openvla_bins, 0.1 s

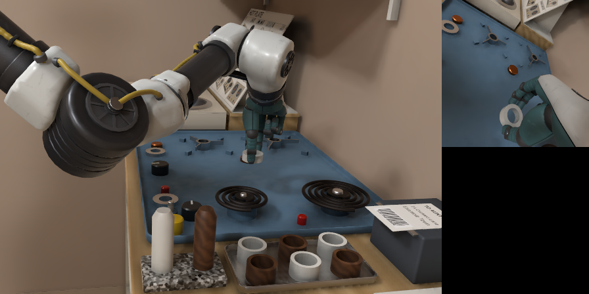R 61 10 881, -6 95 32, 14 -31 94, 32, tips 15 22 124, 24 69 125, 6 69 125, -10 42 56, -22 42 51. Base. Camera 369, 6 -95 -32

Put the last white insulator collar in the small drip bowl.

128 128 128 128 128 128 45 128 128 128 128 128 128 128 128 128 128 128 128 128 128 128 137 132 128
